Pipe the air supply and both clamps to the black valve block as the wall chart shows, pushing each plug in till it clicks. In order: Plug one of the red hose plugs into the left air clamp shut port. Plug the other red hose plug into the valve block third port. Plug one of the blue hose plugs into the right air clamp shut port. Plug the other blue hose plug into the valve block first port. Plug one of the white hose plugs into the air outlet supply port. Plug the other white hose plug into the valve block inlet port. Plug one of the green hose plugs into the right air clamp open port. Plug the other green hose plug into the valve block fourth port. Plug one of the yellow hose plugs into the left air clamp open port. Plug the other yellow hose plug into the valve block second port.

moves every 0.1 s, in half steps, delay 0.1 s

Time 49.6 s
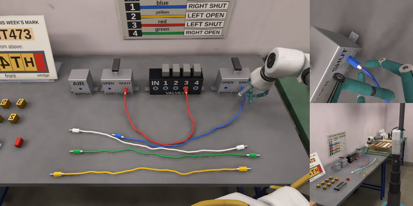C551 R593673403500592540500540408043t500553654i514508700m486508700e586587286

R485430475500464500500
R467440467500454500500
R445454457500450500500
R420470449500452500500
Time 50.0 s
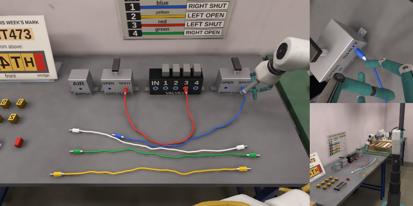C551 R589664399493592539518540410043t500553654i514508700m486508700e589583282

R396482445500454500500
R380490444499458502500
R371494444497462501500
R368496447497466501500
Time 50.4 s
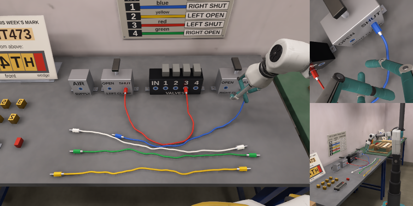C551 R576661392485592537537540416043t500553654i514508700m486508700e592578277

R367496449497470501500
R364498450499472502500
R364496452499474502500
R364498452500474500500
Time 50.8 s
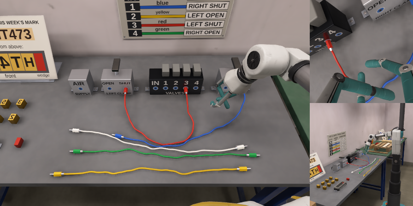C551 R554661384479592533551539424043t500553654i514508700m486508700e593577275

R364496452500474500500
R365498454500474500500
R365498454499474502500
R365498454499474502500
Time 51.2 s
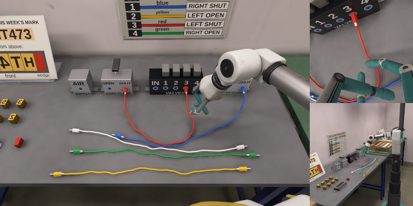C551 R530661376474592529563539433043t500553654i514508700m486508700e592580277

R365500454500474500500
R365504454500474500500
R366512455498472499500
R368520456498470499500
